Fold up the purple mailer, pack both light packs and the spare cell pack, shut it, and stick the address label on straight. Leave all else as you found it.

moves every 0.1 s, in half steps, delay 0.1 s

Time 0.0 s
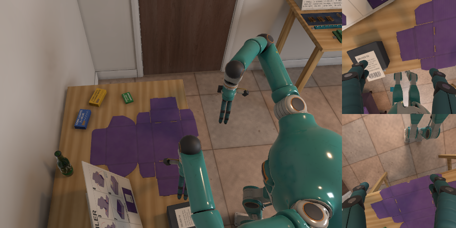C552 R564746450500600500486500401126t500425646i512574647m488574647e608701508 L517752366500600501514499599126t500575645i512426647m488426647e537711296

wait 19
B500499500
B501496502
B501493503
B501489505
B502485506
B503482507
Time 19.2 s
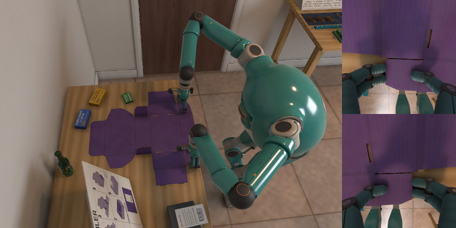C552 R521795491498600494489506599047t500468630i512532631m488533630e537709562 L529795412496600505488495599047t500531629i512467631m488467630e563731342

R499490496472500497500m500497502 L497490505530500503500m500503502
R499484498467500496500i500497500m500496501 L499486503533500504500i500503500
R499482498468498498500m500495500 L499482503531500505500i500504500m500505501
R499478496470498499500i500496499 L497478505528500503500t500500499m500506499
R498472494474500498500i500495499m500494499 L498474507528500503500i500506499m500507498
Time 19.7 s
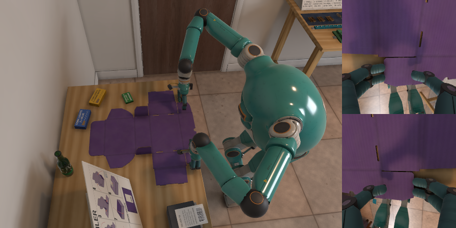C552 R521791491500595469489531594049t500468630i512534632m488534632e547711575 L529791412493595530488470595049t500532630i512466632m488465633e575730333

R499470490474500498500i500494498m500493498 L497470509527500504500m500508497
R499468485474500498500m500492498 L498466513526502502500i500507498m500509497
R500468481476500497500i500492498m500490498 L496466520524502503500i500508498m500510497
R501468477478498497500i500492498m500490498 L495470525522500503500i500508498m500511497
R503472470479498499500i500492498m500489498 L495474529522500503500i500508499m500511498
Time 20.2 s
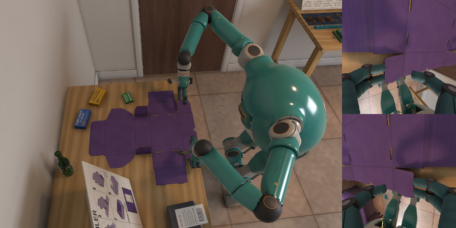C552 R521784490502588453490547588048t500468630i512533631m488534631e553711580 L529783413491588546490453588048t500532629i512468630m488466630e582728330

R503478465480500498500i500493499m500490499 L496478533520500502500m500510499
R504490461485500499500 L496490539515500501500
R505500456491500499500i500500502m500497503e479498482 L493500544i500499502m500503502e477510512
R506506448493500498500i500505504e468498473 L494506552508500499500i500494504m500499504e464514518
R506512439493500498500i500508505m500506507e462502466 L493512561i500490505m500494506
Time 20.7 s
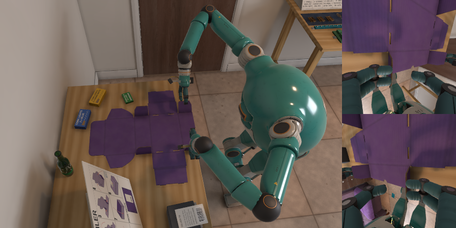C552 R523778480503582443490557582036t500468630i512522628m488520627e550710578 L528777423490582556490443582035t500532629i512479627m488481625e579728331

R503516438491500499500i500508504m500509506 L491520562506500500500i500490505m500491507
R505514444492500501500i500505501m500507503 L491514557507500502500i500495501m500493503
R506522454492502501500m500506501 L496522546509500503500m500494502
R505530463489502499500m500505501 L495530537511500503500m500495501
R500528475487500498500m500504500 L495530525513500502500m500496501
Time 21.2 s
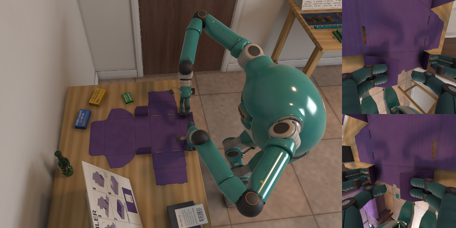C552 R524784466504578437491563577045t500468630i512530631m488530632e541713570 L526783437489578562491437577045t500532629i512470631m488470632e570736337

R499524484489500499500 L497524516511500501500
R501518489494500500500 L499518509m500498500
R501510496498500501500
R499480511509502503500m500500499 L501480491490498501500
R498450526523502505500 L504452473479498500500m500500499
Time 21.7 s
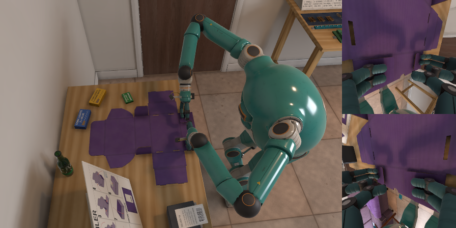C552 R524786464504577436491564576046t500468630i512531631m488532631e540715569 L526785439489577563491436576046t500532629i512469631m488468632e569738337

R495436550529502505500 L507436449470498499500
R491442562533502504500t500497502i500506505m500505505e527450512 L509442436465500497500t500494500i500504500m500503499e506434494
R478466528528500503500t500493510i500510514m500509514e498462482 L508464453469500495500t500488501i500512500m500512500
R463488485521500501500t500480515i500516514m500515514e467478450 L507488477473500496500t500489500m500512500
R456500462517500501500t500474512i500524510m500523510e456486435 L506500487475500495500t500497500i500505500m500511500
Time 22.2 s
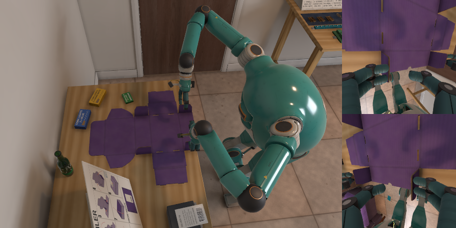C552 R520774473500590456489544589059t500463636i512539640m488540640e544705570 L528774427490590542489457590033t500524630i512476631m488474631e569726337

R455500460518500503500t500472506i500528504m500527504 L508498491475502495500t500501500i500504500
R458500461518500503500t500477502i500525501m500524501 L510498492475502495500t500501500
R459502463515500501500t500485500i500515500m500514500 L510498492475500495500t500499500m500501500
R458504461515500501500m500506500 L508498491475500495500t500501500
R456506462516500503500i500501500 L508500493476500497500t500498499i500503499m500502499
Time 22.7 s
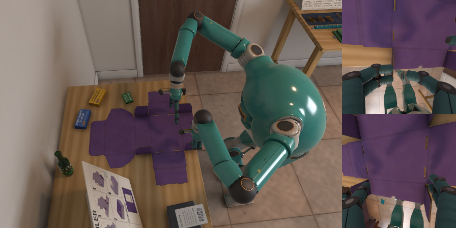C552 R508775463499595470489529595126t500427646i512573647m488572647e533702551 L530774424494598520488479597024t500522630i512482631m488482631e562722343

R456508462516500503500 L510500492476500497500t500497500i500500499m500499500
R459510463515500501500 L510500492477500495500i500499500m500499500
R459512463517500501500 L506504494482500495500m500499500
R459514463518500503500 L503512497489502497500
R458514461516500503500e491506421 L501520497
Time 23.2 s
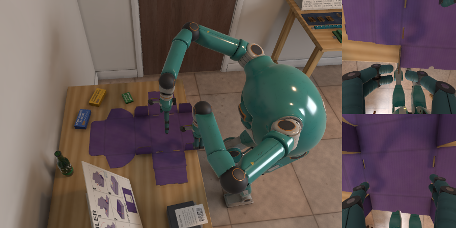C552 R495778452498599488488512599126t500426646i512573647m488573647e526704526 L533775422498600500488499599021t500520630i512481631m488481630e555720351

R460516462515500501500 L502524499
R469524470513500500500 L500526500
R477534480509500501500 L500526500
R481540485507500502500 L500526500
R486540488505500503500 L500524500
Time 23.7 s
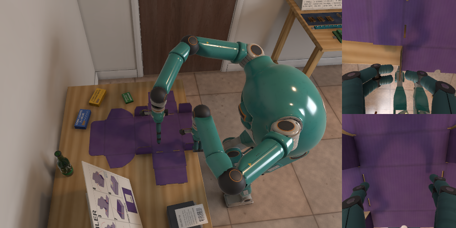C552 R488784446497600498488502599126t500426646i512573647m488573647e524708512 L533781422498600500489500599021t500520630i512481631m488481630e555723350

R493526492503500501500 L500516500
hold
hold
hold
R496506501 Lt500499500i500501500m500501500
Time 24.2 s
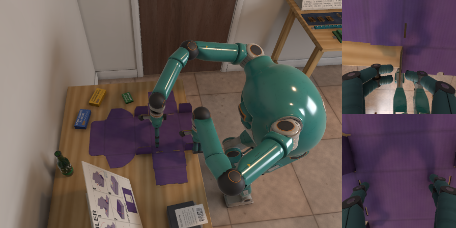C552 R486789444497600499488500599126t500426646i512573647m488573647e524712508 L533784422498600500489500599021t500520630i512481631m488481630e555725350

R494512502 L498500501t500496498i500503499m500503499
R499518503 L499500503t500495500i500505500m500505500
R500516500 Li500505500
R500516500 Lt500497501i500504501m500504501
R500516500 Lt500497500i500505500m500505500
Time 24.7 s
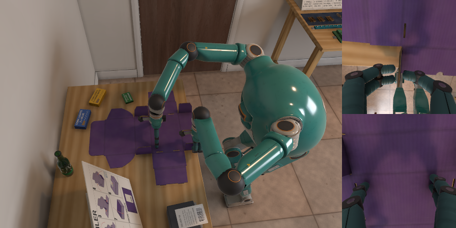C552 R486792445496600500488500599126t500426646i512573647m488574647e524714508 L533784422498600500489500599012t500515629i512486631m488486630e555725351

R501520502 L499500498t500497500i500505500m500505500
R501524502 L496498499t500497500i500505500m500505500
Rm500498500 L491496499t500496500i500505500m500505500
Rm500497501 L487492500t500496500i500505500m500505500
L477486499499500496500t500496500i500504500m500504500
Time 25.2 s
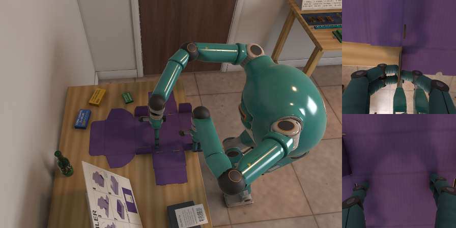C552 R486792444496600499488500599126t500426645i512574646m488575646e524714507 L532783422498600500489500599002t500511630i512492631m488492631e555725351

Ri500498501m500496502 L466482498500500494500t500498498i500502498m500502499e492484513
L460484498502500487500t500494494i500506495m500505496e490490514
Rt500499500m500495502 L457488497502500480500t500490491i500509493m500508494
L455492498503500478500
Ri500497501m500495502 L451496499503498478500t500490494i500509495m500508496
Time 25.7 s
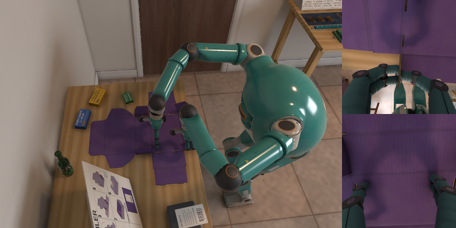C552 R486792444496600500488500599126t500425645i512574646m488575646e524714507 L524779421510599501489500599000t500509629i512494630m488494630e552723354

Rm500495502 L453500498504498480500
Rt500501500m500494502 L456506500503500482500
Rt500502501 L458512499500500494500t500489493
L460516498499498504500
L461520498499498511500
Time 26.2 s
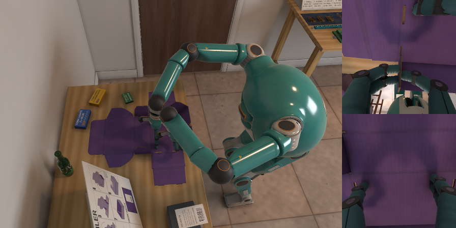C552 R486792444496600500488499599126t500424645i512573647m488574646e524714507 L514780421524597503489500599000t500509629i512494631m488493630e547726361

Rt500503501m500494503 L464524499499500511500
Rm500493503 L466528498499500511500
Rt500503501 L470528497499498509500t500493495i500507495m500507497
Lt500497498i500503498m500503499
Rt500504501m500492503 L494506502t500501500i500499500m500499500
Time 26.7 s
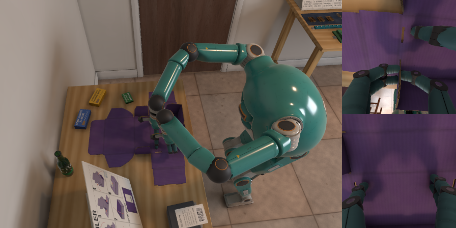C552 R486792444496600500488499599126t500424645i512573647m488574646e524714507 L507785420517599502489500599000t500509629i512494631m488493630e546728363

Rt500504502i500497501 L499500503t500502500i500498500m500498500
R501522504 L500492500t500504500i500496500m500497500
R501510504t500505502 L491460497t500504500i500496500m500496500
R503496503m500491504 L486432488501500502500t500504500i500494499m500496500
R503484501t500505502m500492503e502484506 L496456463502500506500t500511501i500488499m500488500
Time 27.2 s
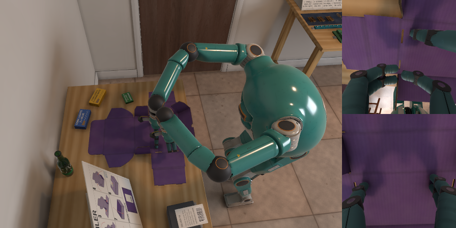C552 R486792445496600500488499599126t500425645i512573647m488573647e524714507 L505779419516599502488500599007t500513629i512490631m488489630e546726363

R505474503498500501500t500505501i500497500m500495501 L514498434503500510500t500518501i500481500m500481501
R528478516498500507500t500506502i500495501m500498500 L525528414504500511500i500483500
R553490533498500513500t500514503i500489503m500493501 L529538409502500514500
R565496544499500515500t500501500i500499500m500503499 L531542408502500514500e578504418
R564498540499500515500t500505501i500495501m500497500e513456553 L532544410502498514500e581498425
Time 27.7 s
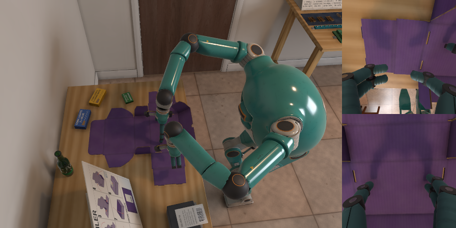C552 R495787451488599498488500599108t500438649i512564649m488563649e525705518 L511783397504600504489496599044t500531630i512470631m488470631e562724343

R540506525t500491496i500506497m500507497e509474529 L528550417504498511500
R513512508501500502500t500493497 L521554430504500511500
R500522500i500506498 L511552463
R500522500 L503538491
R501522502 L501522502
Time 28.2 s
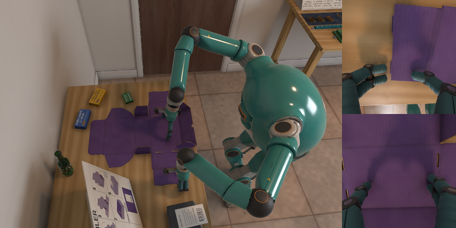C552 R500791454485599498488500599123t500430646i512570646m488570647e526703521 L516795383496600506489494599045t500532630i512470631m488470631e575726333

R500518500
R500516500 Lt500500499
Rm500498501 Lm500499501
hold
hold
Rm500497501 L492490496500502500500
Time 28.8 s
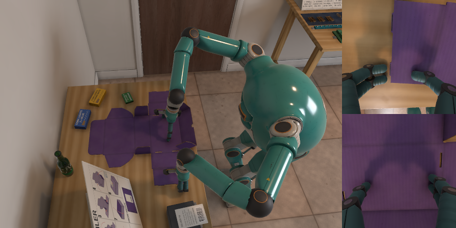C552 R500792453484599499488499599125t500429645i512570646m488572646e525703520 L516795383496600506489494599045t500532629i512470630m488470630e575727333

Rm500496502 L488482489i500499501m500498502
L489496491500502500500m500499501
Rt500500501 L496518499
Rm500495502 L497520503m500501500
Lm500501500
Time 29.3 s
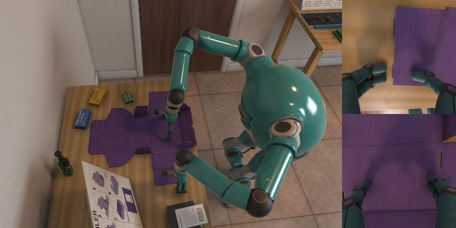C552 R500791454484599499488499599125t500429646i512570646m488571646e525703520 L514795381496600505490494599046t500532629i512469631m488469630e575727333

hold
Rm500495502
R499516503 L499506504
R498522501497502499500m500494502 L497504516
R497528499497504499500 L496504527
R496530501 L495504525i500501500m500500501
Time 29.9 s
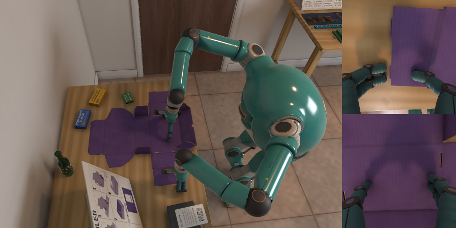C552 R500791453484599499489500599126t500429646i512570646m488573646e525703521 L514795383496600505490495599046t500532629i512469631m488470630e574727334

Rt500501499m500492503 L497502518504500501500
Rm500491503 L497496511523500501500m500502501
Rm500490503 L497488505542500501500
Rm500489504 L499482503552500504500i500505499m500505500
Rt500501501m500488504 L499478503556500505500m500506500
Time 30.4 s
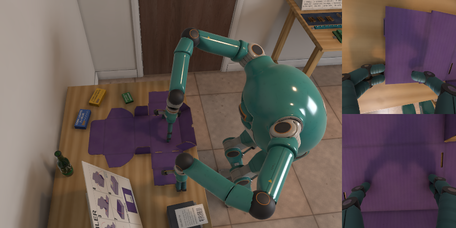C552 R500792453484599499489500599126t500428644i512570646m488574645e525704520 L514793385495597524490476596049t500532629i512466632m488465632e577728332

R499528504498502501500m500487504 L497474503554500505500i500507498m500507499
Rm500486504 L495474504552500506500i500508498m500509498
Rt500501501m500485505 L494474508544500505500i500509498e524502490
Rm500484505 L495474512537500503500i500509498m500510498e515498493
Rt500502501e497510497 L494474519526500502500i500509498m500510498e508502498
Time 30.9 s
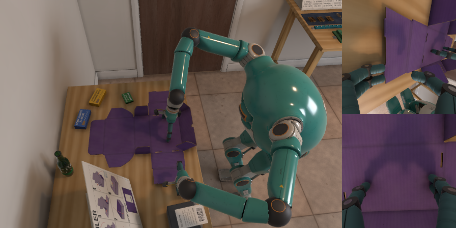C552 R500792453484599499489500599126t500428645i512570646m488574645e525704520 L514786384490578562492437578048t500532629i512467631m488466630e588728327

Rt500502501m500482505 L495476523m500509500
Rm500482505 L493476532500502500500t500500501i500506500m500508501
R499528503499502498500t500502502m500481506 L495480535489502499500i500503501
Rm500480506 L495480542485500499500i500501502m500503503
Rm500480506 L495488535485500499500i500498502m500501503
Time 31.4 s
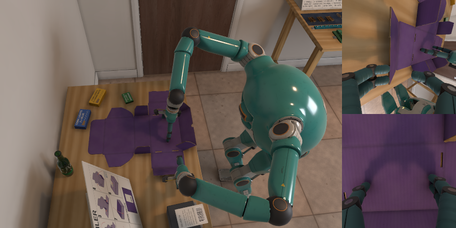C552 R500792453484599499489500599126t500428645i512570646m488573645e525703520 L513779388490578562493437577040t500532630i512476628m488475628e588726327

Rm500479506 L497508503489502497500i500496503m500498504
Rt500503501 L500526468495500497500i500494503m500497504
Rm500479505 L500542456497500499500i500493503m500496504
Rt500504501m500478505 L500550460498500501500i500495501m500496502
L499546477i500498500m500497500
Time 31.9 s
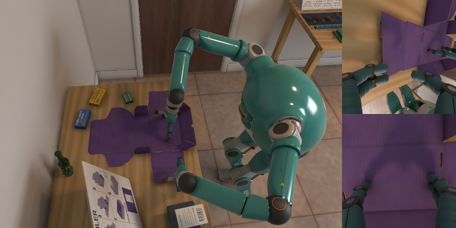C552 R500792454484599499490499599126t500427646i512570646m488572646e526703520 L514783384491582556492444582043t500532630i512471631m488473632e588726327

Rt500505501m500478505 L497534499i500499499m500498498
Rm500477505 L494516527502500499500
L492500547506500500500t500498499i500503499m500502499
Rt500506501m500476505 L493476544t500497500i500503500m500501500
L495460531t500494500i500505500m500500501
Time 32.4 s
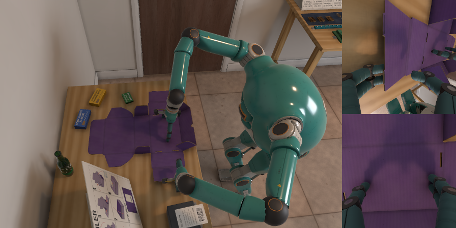C552 R500792454484599499490499599126t500427645i512570646m488572646e525703520 L513788389491581558492441581044t500531629i512470631m488471630e587729327

Rt500507502m500475505 L497476516499496504500t500497500i500501500m500501500
L496502508499492509500t500493497i500505498m500506498
Rm500474506 L497514503499490511500t500488495i500510496m500512496
Rt500508503m500473506 L498512501500490513500t500487494i500512495m500512495
L499508496500492513500t500488494i500511495m500511495
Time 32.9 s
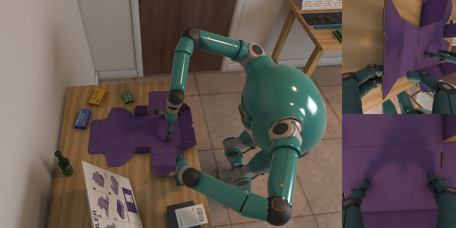C552 R500792454484599500490499599126t500427644i512570646m488573646e525703520 L513784392482580557492441581025t500520626i512478628m488478628e588727327

Rm500472506 L498506494499492511500t500494498i500506498m500506498
Rt500509503 L498506494500494506500t500498500
Rm500471506 L498506494t500501501i500501500m500500501
Rm500470506 L498506492t500501500
Rt500510504 L498506492
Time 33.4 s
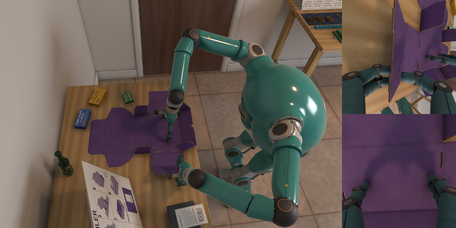C552 R500792454484599499490499599126t500427645i512570646m488573646e525703520 L513786391474579555492441580011t500512624i512485626m488485626e593725325

Rm500469506 L498500494
L497496497
Rm500468506 L497492499m500501500
Rt500511503 L496488501t500498499i500502499m500502499
Rm500467506 L495470512t500491497i500511497m500511497
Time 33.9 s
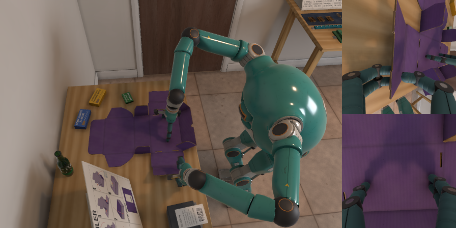C552 R500792454484599499490499599126t500428646i512570646m488573646e526703520 L513784390474579555492441580011t500513623i512485626m488485626e593725325

L496450527498500501500t500487496i500513497m500512497e493482504
Rt500511503m500466506 L495444537496500499500i500512497m500511497e483482507
L494448546491500497500t500490496i500510497m500511496e470486512
Rt500512503m500465506 L495456554469502495500t500488494i500512495m500513494
L495462563448502494500m500514494
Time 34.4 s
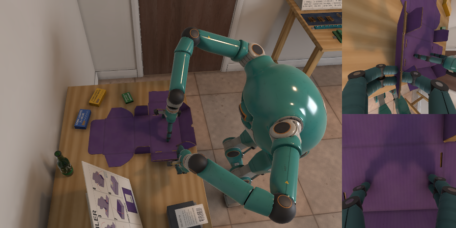C552 R500792453484599499490499599126t500428646i512570646m488572646e525703520 L512771399474583550492446584000t500507624i512491627m488490627e590721327

L493472570437500493500t500487492i500513494
Rm500465505 L492480572437500493500m500514493
Rm500464505 L492488574453500496500
L491496570470500497500t500490493i500510495m500511494
L495506537489498497500t500497498i500504499m500504499
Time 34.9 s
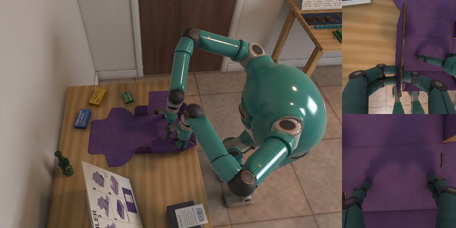C552 R500791453484599499490499599125t500428645i512570646m488571646e525703520 L510763416478597505491493599000t500507625i512491628m488490628e560716346

L499512496508498499500t500501500i500499500m500499500
Rt500513502m500465505 L502518460534500500500t500502500i500498500m500498500
L504522440553500502500t500503500i500496500m500497500e604526401
R500524500t500513503m500464505 L504522434560500504500t500504500i500496500m500496500e624520403
R500518500 L504518434556500505500t500513503i500490501m500489501
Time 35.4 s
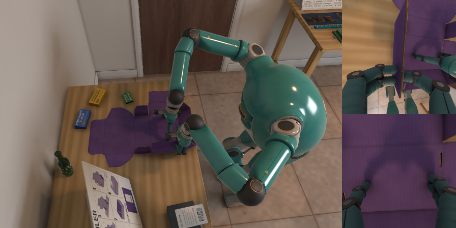C552 R500791453484599500490499599124t500429645i512570646m488570646e526703520 L511765410477593527490470595005t500510626i512488628m488487628e567719339

R500516500m500465505 L502510434547500504500i500491502m500490502
L500502437535500503500m500493502
Rt500507502m500471504 L502488441509498501500t500504501m500498501
Rt500505502m500473504 L502472449485500499500t500502501
Rt500504501m500475503 L502460460478500497500i500499501
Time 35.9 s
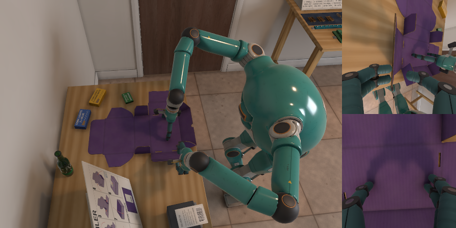C552 R500791454484599500490498599115t500434647i512570646m488563649e526703520 L513764394474582551492446584027t500522629i512479630m488477630e591719327

Rt500503501m500477503 L496456470479500499500t500497501i500503501m500504501
Rt500502501m500478503 L475472495480502496500t500495499i500502500m500502500
Rt500501500m500480503 L452494522483502493500t500497500i500503500m500503500
Rt500499500m500481503 L440508536483502493500t500496498i500503498m500504498
Rm500483503 L439514539483500493500t500492496i500507497m500508497
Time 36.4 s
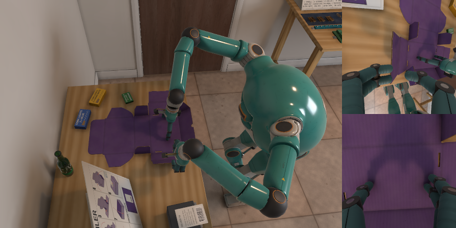C552 R500791454484599501490498599115t500434647i512570646m488563649e526703520 L505758393479592534491464593021t500519629i512481630m488481630e578719333

Rt500498499m500484502 L428522544479500492500t500500499i500501500m500502500e405506563
Rt500497499m500486502 L417530550476502491500t500503502i500498502m500498502e398502581
Rt500496499m500487502 L417532550476502491500i500497502m500497502
Rt500495499m500488503 L426530545479502492500
Rm500489503 L430528544479502492500m500499500
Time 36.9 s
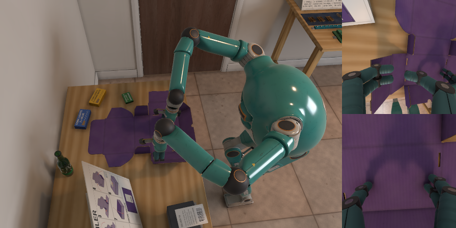C552 R500791454484599501490498599119t500431646i512570646m488564648e526703519 L485765405488598515490483598020t500519629i512482630m488482631e552720354

Rt500497499m500490503 L429528542481502494500
Rt500498499m500491502 L429528542481500494500
Rt500498499m500492502 L435530540481500494500
Rm500493502 L458544526487500494500
Rm500494502 L483558507497500490500
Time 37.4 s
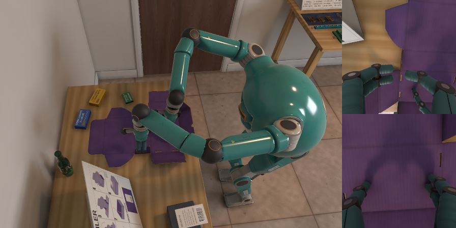C552 R500791453484599501490497599122t500428645i512570646m488565648e526703519 L470772414495600500490499600021t500520630i512482631m488482631e539721378

Rt500501500m500495501 L495566497501500489500
Rm500496501 L496560499501500491500
L496538501
Rt500501501m500496502 L498514501499500498500
Rm500497502
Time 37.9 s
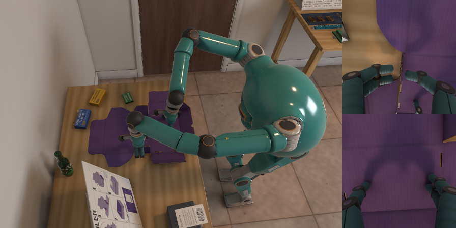C552 R500791453484599501490498599123t500428645i512570646m488566647e526703519 L469786414503600500490500600021t500520630i512482631m488482631e537728387

Rt500501501m500498501
hold
Rm500499501
Rm500500501 L498502501
L496502501
Rm500501500
Rm500501500
Rm500502500 L498502501
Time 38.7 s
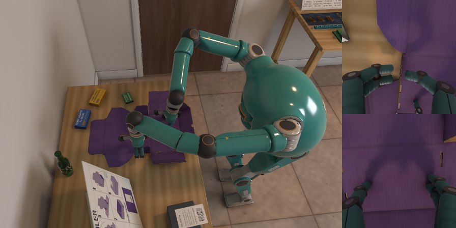C552 R500791453484599500490498599122t500429646i512570646m488567648e526703519 L469786414503600500490500599021t500520630i512482631m488482631e536728388

hold
R499520509m500503499 Lt500498500i500501500m500501500
R497524511t500500499m500503499 L497502503t500495498i500503499m500503499
R497528511m500504499 Lt500495500i500505500m500505500
R497532511m500504499 L497502503t500496500m500505500
R497532511m500505499 Lt500497501i500504501m500505501
Lt500497500i500504500m500505500
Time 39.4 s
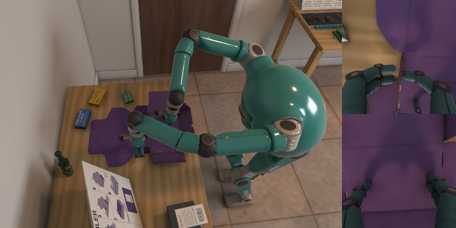C552 R500791453484599500490498599123t500429645i512570646m488568647e525703519 L469786415503600500490500600011t500514629i512487631m488487631e536728389

Rm500505499 Lt500497500
Rt500500501 Lt500499499i500502499m500502499
R498532513m500506499 Lt500499500i500501500
Lt500499499i500502499m500502499
Rt500500501 Lt500498500i500503500m500503500
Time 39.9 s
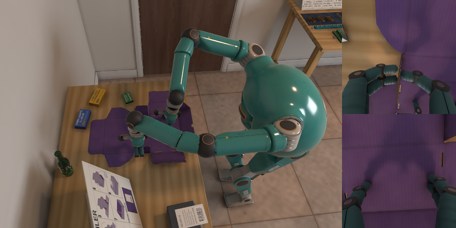C552 R500792453484599500490499600126t500428645i512570646m488572646e525703519 L469786415503600500490500600005t500512629i512490630m488490630e536728389

L498500501501500502500t500496500i500505500m500504500
Rt500502501 L500498500501500508500t500496501m500504501
Rm500499500 L504498501499500515500t500501500i500499500m500501500
L511494501497500524500t500497497i500502498m500502498
Rm500497501 L517492501496500533500t500494495i500505496m500505496
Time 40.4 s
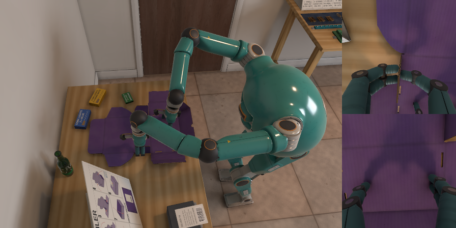C552 R500792453484599499490500600126t500428645i512570646m488574645e525704520 L469785415494600499490500600001t500510630i512492631m488493631e538728383

Rt500503501 L523492501497500541500t500492494i500506496m500506495
Rm500496502 L528492503496500546500m500506496
Rm500495503 L535494503496500547500t500492495i500506497m500507496
Rt500504501m500494503 L537498503495500548500t500492496m500507497
Rm500493503 L539504502495500548500
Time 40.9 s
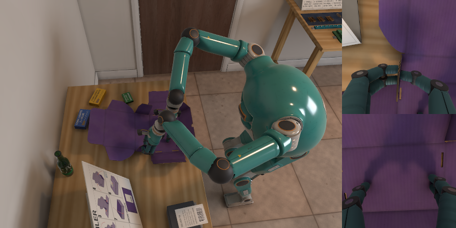C552 R500792453484599499490500599126t500427645i512570646m488574645e525704520 L476780415449586495490500599000t500509628i512493630m488493630e548725358

L539508504496500546500
Rm500492503 L539512504497502541500
Rt500505501m500491503 L537516505495500531500
R498530507t500505502m500490504 L537520503497500518500
Rt500506502 L535522503
